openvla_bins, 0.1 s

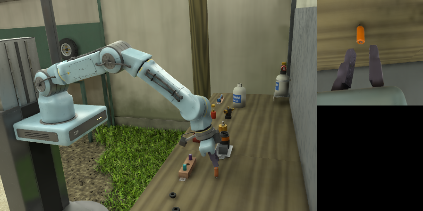R 194 182 946, 39 90 20, 23 -31 92, 24. Base. Camera 534, -7 -95 -30

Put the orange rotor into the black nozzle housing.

128 132 128 128 128 128 86 128 128 128
